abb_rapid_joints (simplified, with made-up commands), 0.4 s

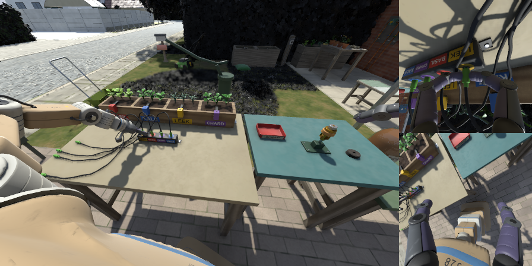R joints 146 36 -88 112 -84 34 -84, 359 -179 1218, 37 25 -90, -13 -94 -31, 126, tips 0 -74 146, 0 74 147. L joints 91 84 -119 83 -22 5 -1, 444 596 849, 63 -4 -78, 6 100 0, 8, tips 0 13 130, 0 -11 131. Torso joints 485. Base. Head 29 42. Camera 93 40 1361, 65 35 -67, 48 -88 0
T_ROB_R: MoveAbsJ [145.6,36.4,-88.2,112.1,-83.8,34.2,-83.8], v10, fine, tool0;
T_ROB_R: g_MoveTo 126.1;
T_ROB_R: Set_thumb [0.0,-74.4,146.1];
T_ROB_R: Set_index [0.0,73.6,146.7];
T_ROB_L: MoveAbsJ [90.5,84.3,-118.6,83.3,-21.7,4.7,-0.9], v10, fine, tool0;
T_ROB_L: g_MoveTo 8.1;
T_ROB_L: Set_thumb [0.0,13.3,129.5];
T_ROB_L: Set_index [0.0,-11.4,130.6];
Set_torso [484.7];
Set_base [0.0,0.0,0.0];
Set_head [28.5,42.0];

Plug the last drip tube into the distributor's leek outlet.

T_ROB_R: MoveAbsJ [145.7,36.3,-88.3,111.9,-83.9,34.2,-83.9], v10, fine, tool0;
T_ROB_L: MoveAbsJ [90.3,84.1,-118.8,83.3,-21.9,4.7,-0.9], v10, fine, tool0;
T_ROB_L: g_MoveTo 0.0;
T_ROB_L: Set_thumb [0.0,-5.7,116.0];
T_ROB_L: Set_index [0.0,17.6,106.6];
Set_base [0.1,-0.1,0.0];
